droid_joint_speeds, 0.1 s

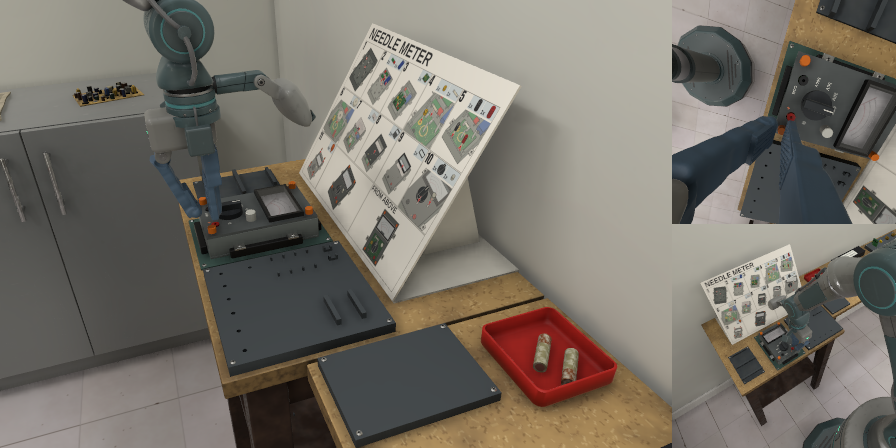R joints 11 30 117 0 33 92, 497 -92 63, 0 0 -100, 98 -22 0, 10. Torso joints 162. Base. Camera 282 -766 431, 46 73 -50, 84 -55 -3

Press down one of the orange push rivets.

[0.01, 0.09, 0.00, 0.00, -0.09, -0.01, 0.88, 0.000, 0.000, 0.000, 0.00]
